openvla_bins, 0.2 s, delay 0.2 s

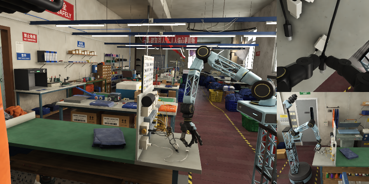R 392 407 1544, 5 100 5, 93 -6 35, 8, tips 0 -17 175, 30 95 176, 0 15 176, -30 95 176. Base. Camera 702, 3 -99 -15

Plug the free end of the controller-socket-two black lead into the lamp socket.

126 137 131 125 128 124 0 128 130 127 128 127 128 128 125 126 128 128 128 128 128 128
